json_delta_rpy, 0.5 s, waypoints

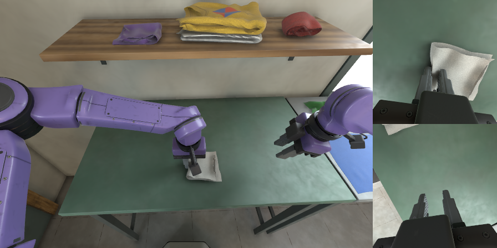R 396 -282 112, 20 18 -96, 97 -14 18, 30. L 402 -14 14, 2 -6 -100, 0 -100 6, 15. Base. Head 0 48. Camera 128 0 518, 67 0 -74, 0 -100 0

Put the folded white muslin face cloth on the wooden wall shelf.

{"right": {"position": {"x": 0.4, "y": 0.0, "z": -0.1}}, "left": {"position": {"x": -0.6, "y": -12.8, "z": -2.3}, "rotation": {"roll": -0.4, "pitch": 0.2, "yaw": 0.0}, "grip": 0.06}}
